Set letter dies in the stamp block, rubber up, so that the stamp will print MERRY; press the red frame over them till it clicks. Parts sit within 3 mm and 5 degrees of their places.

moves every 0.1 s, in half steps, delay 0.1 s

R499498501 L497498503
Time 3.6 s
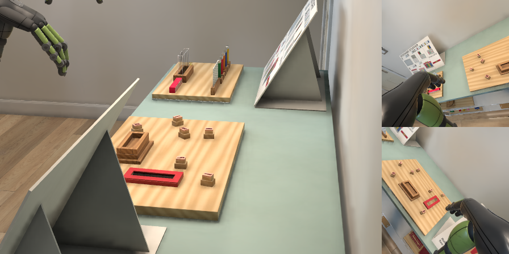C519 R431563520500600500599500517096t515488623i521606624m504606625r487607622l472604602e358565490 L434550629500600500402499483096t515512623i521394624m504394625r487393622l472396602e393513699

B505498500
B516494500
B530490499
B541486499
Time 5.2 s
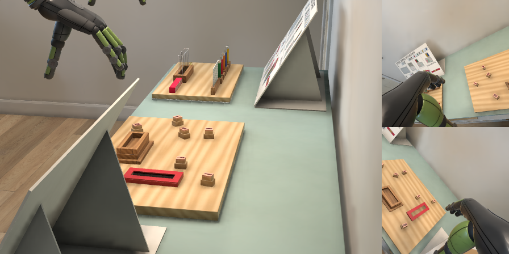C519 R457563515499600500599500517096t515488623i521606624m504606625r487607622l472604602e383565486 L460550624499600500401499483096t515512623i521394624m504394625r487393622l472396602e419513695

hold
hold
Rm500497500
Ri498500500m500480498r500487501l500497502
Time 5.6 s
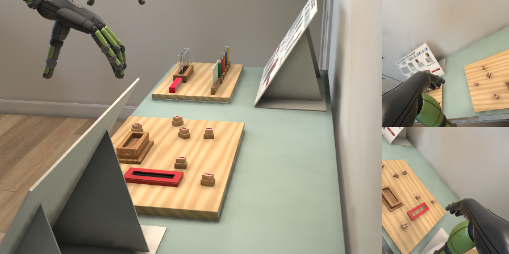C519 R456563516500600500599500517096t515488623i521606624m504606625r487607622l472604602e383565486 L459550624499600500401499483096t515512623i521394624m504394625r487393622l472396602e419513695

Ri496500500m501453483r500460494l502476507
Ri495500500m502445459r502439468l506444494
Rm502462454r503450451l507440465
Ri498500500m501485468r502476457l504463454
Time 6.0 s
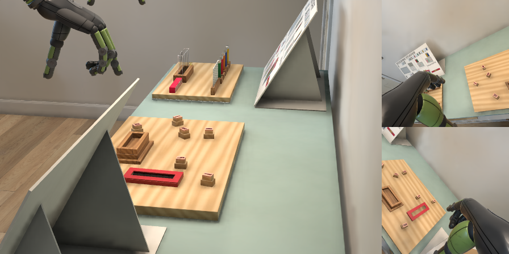C519 R457563515500600500599500517075t515488623i517605624m505550596r488551603l476560605e383565486 L459550624499600500401499483096t515512623i521394624m504394625r487393622l472396602e419513695

Rr501495479l501492467
Rm500499496l500501486
Rt500502501i500498501r500501494l501501495
R500506518500498500500t500512501i500489501r500501495
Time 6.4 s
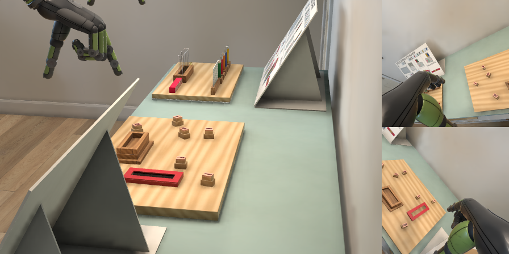C519 R457563516500600500599500517071t515488623i515605624m506543574r490539569l479539561e383565486 L459550624499600500401499483096t515512623i521394624m504394625r487393622l472396602e419513695

R505516541499496499500i500489501
R509530567500494497500t500513501i500487501
R515542591500492497500i500487500
R516548604500490497500t500506499i500487500
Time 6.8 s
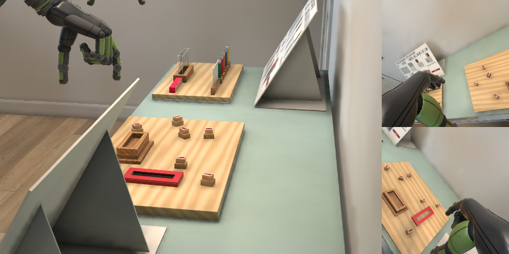C519 R458568526501600500598499520049t515502625i516591626m506543574r490540566l479539560e383564486 L459550624499600500401499483096t515512623i521394624m504394625r487393622l472396602e419513695

R517550611500488497500t500509500i500489500
R517552611502488496500t500510500i500489500
R518552610502490496500t500509500i500495500
R517552611502490496500t500508500i500496500e562398525
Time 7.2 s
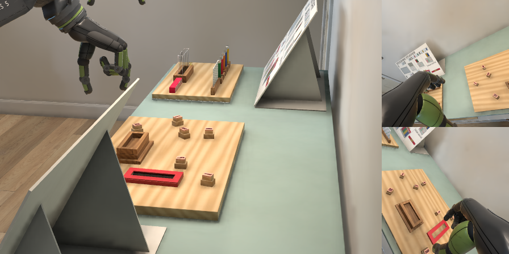C519 R462580549502600500596498528032t515512625i516575626m506543574r490540566l479539560e388552485 L459550624499600500401499483096t515512623i521394624m504394625r487393622l472396602e419513695

R517550611502488496500t500499500i500497500e577396541
R518552613503488497500t501514497i502481496m500500499r500500498l500500498e593406559
R520550612503488497500t500505500i499499500m500501500r500500499l500500499e602426575
R518552613501488499500t501517497i501488497m500500499r500500499l500500499e607452584
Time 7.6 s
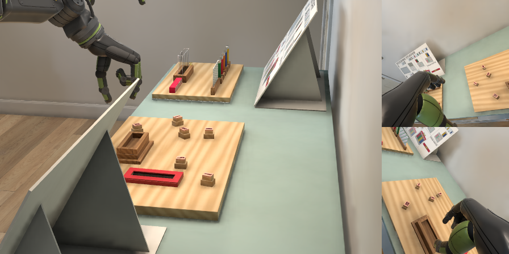C519 R467593575503600500593497537015t516523624i517563624m506543573r490540565l479539559e410526498 L459550624499600500401499483096t515512623i521394624m504394625r487393622l472396602e419513695

R515554613501488499500t499498501i498509502m500500501r500500501l500500501e605462599
R513552601503490497500i499507501e590478597
R513550583503492497500
R508548557501494499500
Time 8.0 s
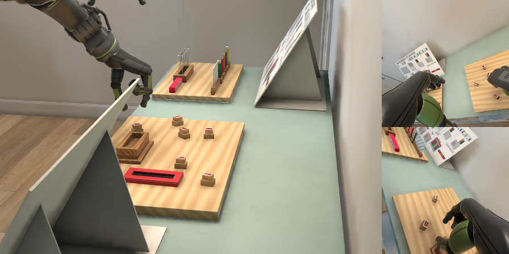C519 R469604593502600501590497543019t515523624i515571626m506543574r490540566l479539560e426521514 L459550624499600500401499483096t515512623i521394624m504394625r487393622l472396602e419513695

R504542531501496499500 L497498500
R502528514
hold
hold
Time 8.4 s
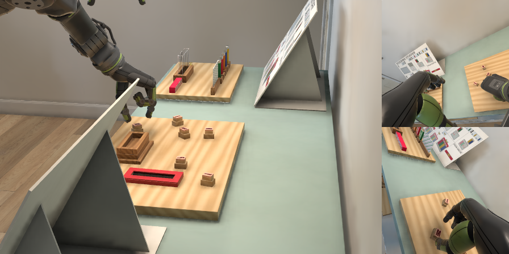C519 R470612599502600502589497545021t515522625i515572626m506543574r490540566l479539560e434525522 L459550624499600500401499483096t515512623i521394624m504394625r487393622l472396602e419513695

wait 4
R497496503
hold
hold
R499496501
hold
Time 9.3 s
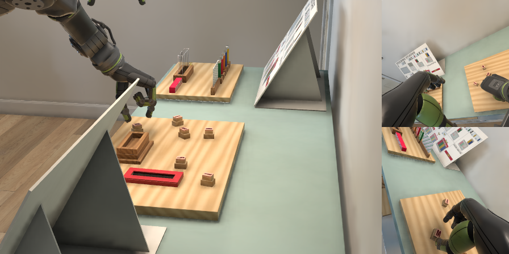C519 R470612600503600502589497545021t515522625i515572626m506543574r490540566l479539560e435525522 L459550624499600500401499483096t515512623i521394624m504394625r487393622l472396602e419513695

R497498500t500507500i500494500
R495502497
R495508494t500507500i500494500
R497516497t500506500i500494500
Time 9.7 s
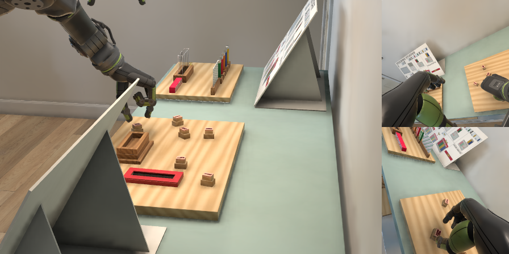C519 R470612599503600502589497545013t515527625i515568626m506543574r490540566l479539560e434526521 L459550624499600500401499483096t515512623i521394624m504394625r487393622l472396602e419513695

R497520500t500505500i500494500
R499520501t500505500i500494500
R499514501t500505500i500494500
Rt500503499i500496499
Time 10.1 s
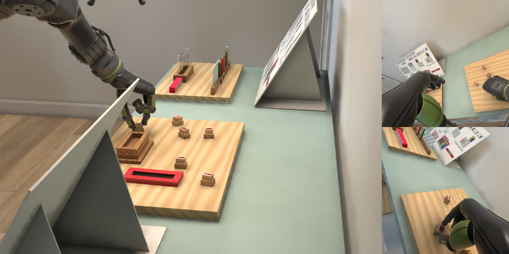C519 R470616599503600502589497545006t515532625i515563626m506543574r490540566l479539560e435528522 L459550624499600500401499483096t515512623i521394624m504394625r487393622l472396602e419513695

Rt501507497i501492497m500500498r500500498l500500499
Rt501512496i502488496m500500497r500500497l501500497
R499492501i502488496m500500497
R497472503499502499500t501513496m500500497r500500497l501501497
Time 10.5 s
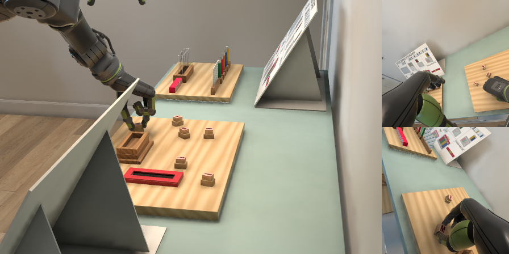C519 R470617599503600502589497545005t515532624i515561626m506544573r490540564l479539558e436529522 L459550624499600500401499483096t515512623i521394624m504394625r487393622l472396602e419513695

R497450497500508500500m500500497r500500497
R497430479500524500500m500500497l500500498
R497426455500538500500m500500497r500500497l500500498
R494452422500544500500
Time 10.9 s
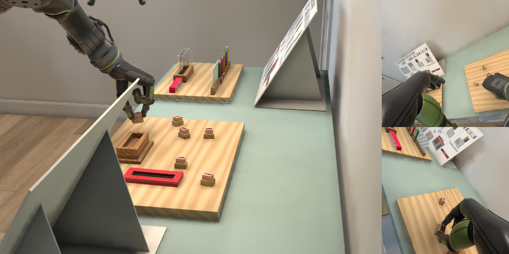C519 R470608597503600502593496538004t515533624i515561626m506544569r490540561l479540555e432523520 L459550624499600500401499483096t515512623i521394624m504394625r487393622l472396602e419513695

R494482398500546500500m500500497r500501497l500501498
R497496389500546500500
R497500395499544501500m500500497l500501498
R495502408499540501500m500500497r500501499l500501498e456530451
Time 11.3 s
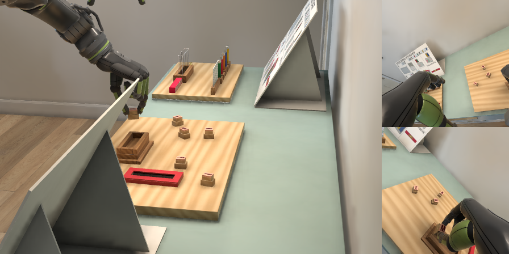C519 R470602574504600501600496502004t515533624i515561626m506544566r490541558l478541553e419524505 L459550624499600500401499483096t515512623i521394624m504394625r487393622l472396602e419513695

R495506426499532501500
R496516450497522500500
R499520472497512500500m500501499r499501499
R498514489
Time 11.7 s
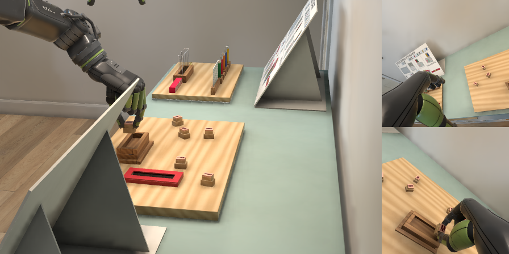C519 R469604561503600500598497483004t515533624i515561626m506544563r490541557l478542551e414528500 L459550624499600500401499483096t515512623i521394624m504394625r487393622l472396602e419513695

hold
hold
R499496501
hold
hold
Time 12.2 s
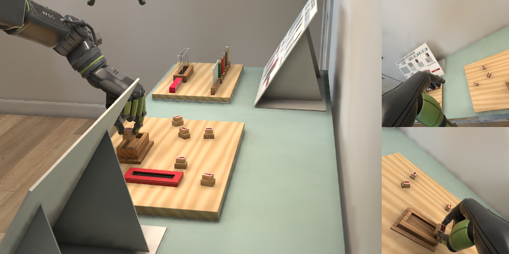C519 R469606559503600499598497481005t515533624i515561626m506545562r490542556l478542551e414529499 L459550624499600500401499483096t515512623i521394624m504394625r487393622l472396602e419513695

R497500503500502500500
R496502504
R497504503
R499506501
R499508501
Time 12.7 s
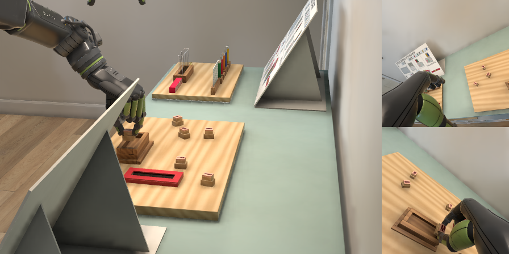C519 R469607560503600499598497480005t515533624i515561626m506545562r490542556l478542551e415529500 L459550624499600500401499483096t515512623i521394624m504394625r487393622l472396602e419513695

R497508503
R499506501
R499506501
R499506501t502512497r500501499
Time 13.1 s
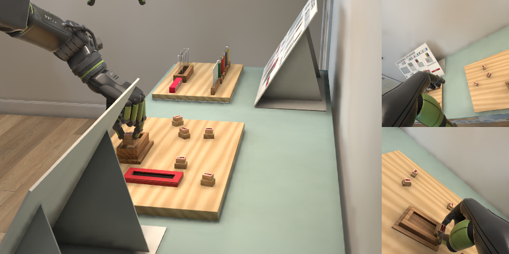C519 R469609560503600499598497480005t515533624i515561626m506545562r490542556l478542551e415530500 L459550624499600500401499483096t515512623i521394624m504394625r487393622l472396602e419513695

R497508503e504494502
R499506501e504490504
R499504501e505488509
R497504500
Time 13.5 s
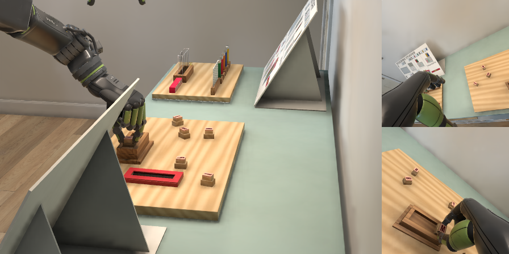C519 R469610560503600499598497480005t515533625i515561626m506545562r490543556l478542551e416529501 L459550624499600500401499483096t515512623i521394624m504394625r487393622l472396602e419513695

R497504500
hold
hold
hold
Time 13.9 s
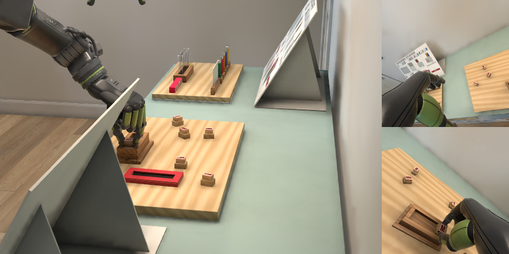C519 R469611559503600499598497480005t515533625i515561626m506545562r490543556l478542551e417528502 L459550624499600500401499483096t515512623i521394624m504394625r487393622l472396602e419513695

R499500501
R499494501500498500500
R499490499
R499488499
R497488500499498499500
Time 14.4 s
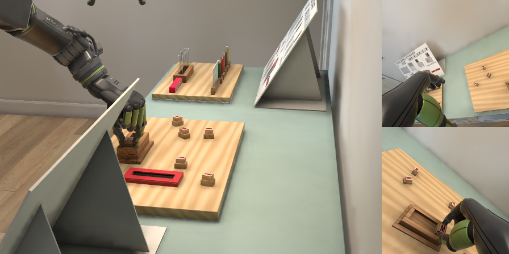C519 R469611559503600500598497481005t515533625i516561626m506545562r490543556l478542551e416528501 L459550624499600500401499483096t515512623i521394624m504394625r487393622l472396602e419513695

R499494501
R500502500
R499506501
R499508501
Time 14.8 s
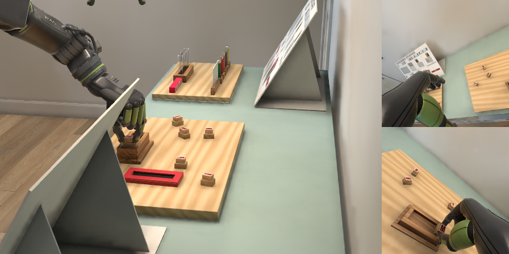C519 R469610559504600499598496482005t515532625i516560625m506545562r490543556l478542551e415528501 L459550624499600500401499483096t515512623i521394624m504394625r487393622l472396602e419513695

R499510499
R499506499
R499498501
hold
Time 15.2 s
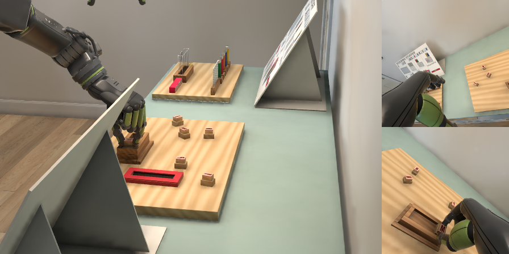C519 R469611559503600499598497482005t516532625i516560625m506545562r490543556l478542551e416529501 L459550624499600500401499483096t515512623i521394624m504394625r487393622l472396602e419513695

hold
hold
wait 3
R500494500
R500488500500502500500
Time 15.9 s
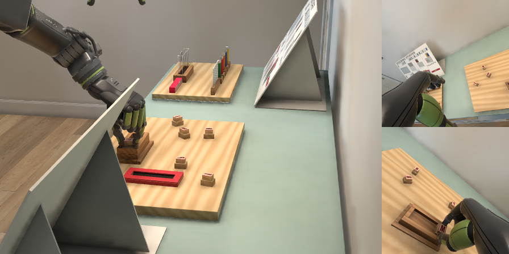C519 R469611559503600499598497482005t515532625i516560625m506545562r490543556l478542551e416528501 L459550624499600500401499483096t515512623i521394624m504394625r487393622l472396602e419513695

R499486501
hold
R499498501
R499504501
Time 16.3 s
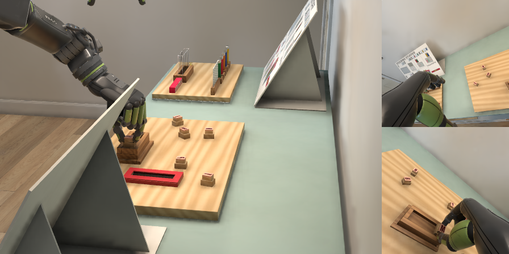C519 R469610559503600499598497481005t515532625i516560625m506545562r490543556l478542551e415528501 L459550624499600500401499483096t515512623i521394624m504394625r487393622l472396602e419513695

R499506501500502500500
R500508500
R500508500
R497506500
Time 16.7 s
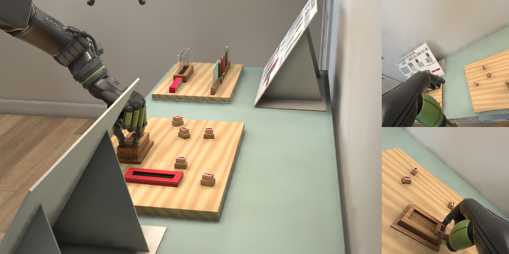C519 R469611559503600499598497480005t515532625i516560625m506545562r490543556l478542551e416528501 L459550624499600500401499483096t515512623i521394624m504394625r487393622l472396602e419513695

R499498501
hold
hold
hold
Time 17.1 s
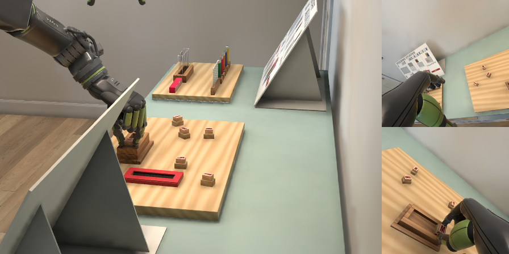C519 R469611559503600499598497480005t515532625i516560625m506545562r490543556l478542551e416528501 L459550624499600500401499483096t515512623i521394624m504394625r487393622l472396602e419513695

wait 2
R499498499501500499500t501512496i502491497
Rt500505499i500496499
Rt500499500i500501500
R499496501499500499500t500497500i499503500
Rt500496500i500504500
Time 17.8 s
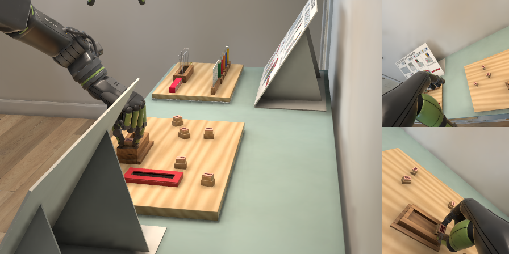C519 R469611559503600500598497480007t515531625i516561626m506545562r490543556l478542551e416529501 L459550624499600500401499483096t515512623i521394624m504394625r487393622l472396602e419513695

R497494503t500489499i500512500m500500502r500499502l500499501
R497478503i500510500m500499507r500498506l501498505
R497460503t500494500m500499506r500499505l500499504
R499454501t500499500m500500506r500499503l501498504
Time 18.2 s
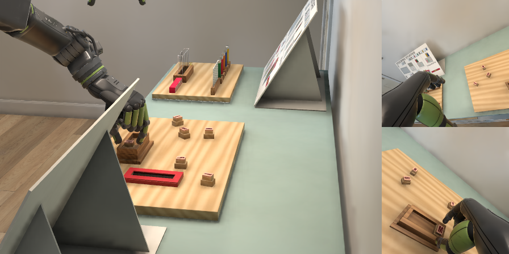C519 R469610559504600500598496480021t515522624i515571626m506544565r490541558l478541552e415528501 L459550624499600500401499483096t515512623i521394624m504394625r487393622l472396602e419513695

R499460501t500501500m500500505r500500502l501498503
R499476501m500500505r500500502l501499503
R497490503r500500502
Rr500500502
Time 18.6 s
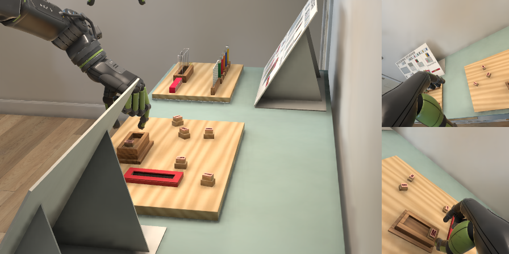C519 R469602559504600500598496480022t515521624i515573625m506544573r490541563l479538558e412525500 L459550624499600500401499483096t515512623i521394624m504394625r487393622l472396602e419513695

Rr500500502l500500501
R499498501r500500502l500500501
Rl500500501
Rr500499501 B501502505
B504509519
B507517537
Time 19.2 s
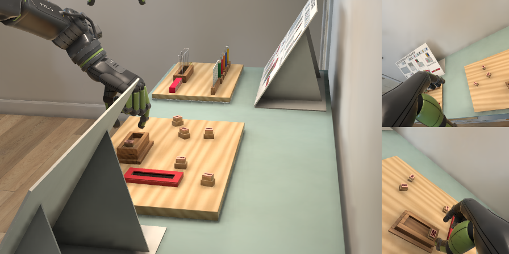C519 R470602559504600500598496480022t515521624i515573625m506544574r490541566l479539559e413525500 L459550625499600500402499482096t515512623i521394624m504394625r487393622l472396602e419513695

B509524551
B510526555
B510525551
B508518538
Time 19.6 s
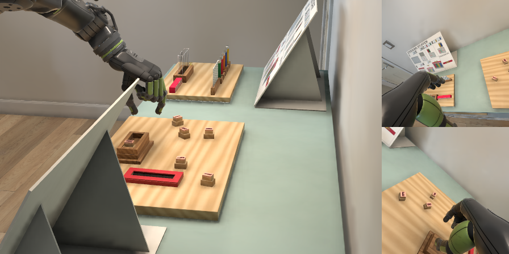C519 R478602586504600500600496494022t515521624i515573625m506544574r490540566l479539559e430525519 L459550649499600499405499469096t515512623i521394624m504394625r487393622l472396602e409513714

B504509519
hold
hold
hold
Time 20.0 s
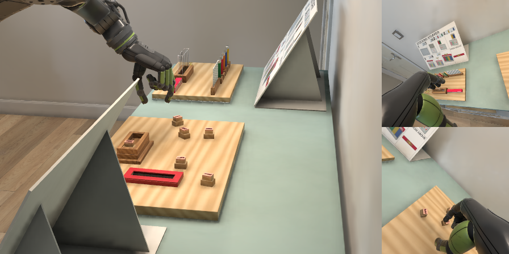C519 R481602599504600500600496501022t515521624i515573625m506544574r490540566l479539559e437526529 L457550661500600499407499463096t515512623i521394624m504394625r487393622l472396602e403513722

hold
hold
hold
hold
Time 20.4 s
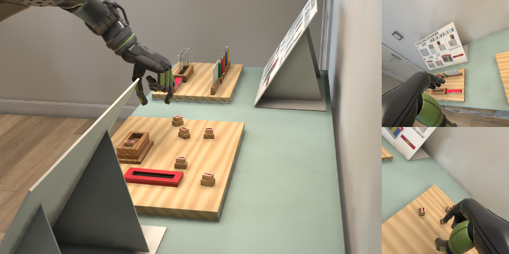C519 R481602599504600500600496501022t515521624i515573625m506544574r490540566l479539559e437525530 L458550661499600499407499463096t515512623i521394624m504394625r487393622l472396602e403513722

hold
hold
R509500513500486500500
R523504528500470500500
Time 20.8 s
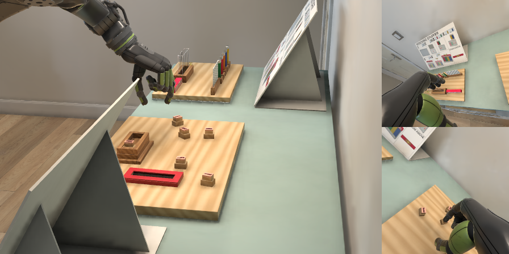C519 R481602599504600500600496501022t515521624i515573625m506544574r490540566l479539559e437525529 L457550661499600500407499463096t515512623i521394624m504394625r487393622l472396602e403513722

R535512541499454499500
R540518547499444499500
R539522543500444500500
R533526537500450500500
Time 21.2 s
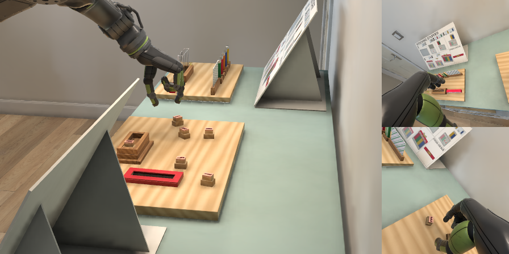C519 R488605607503600501595497531022t515521624i515573625m506544574r490540566l479539559e440525533 L458550661499600500407499463096t515512623i521394624m504394625r487393622l472396602e403513722

R520528525501464499500
R508526512501476499500
R501516504
hold
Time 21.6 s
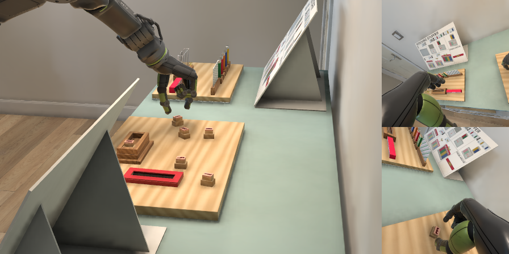C519 R493611612502600502583497556022t515521624i515573625m506544574r490540566l479539559e444525537 L458550661499600500407499463096t515512623i521394624m504394625r487393622l472396602e403513722

hold
hold
hold
hold
R497508503t500505500i500495500
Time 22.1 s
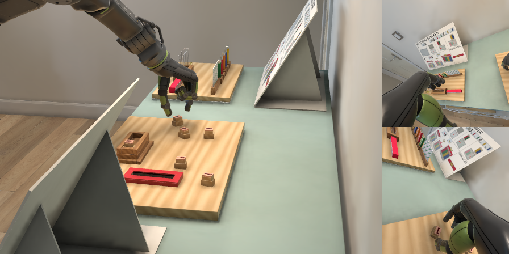C519 R493612612503600502582497557022t515521624i515573625m506544574r490540566l479539559e444525538 L457550661499600500407499463096t515512623i521394624m504394625r487393622l472396602e403513722

R497516505
R497520503i500495500
R499516501t500504500i500495500
R499508501t500504500i500495500
